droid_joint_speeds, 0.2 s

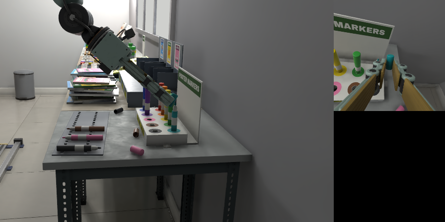R joints 25 55 100 -19 -27 -2, 1002 -408 151, 75 -20 -63, -13 -98 15, 18. Torso joints 194. Base. Camera 823 -1379 388, 18 94 -27, 98 -18 4

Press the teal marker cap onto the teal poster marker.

[0.08, 0.15, 0.22, -0.14, -1.08, 0.16, 1.00, 0.000, 0.000, 0.000, 0.00]
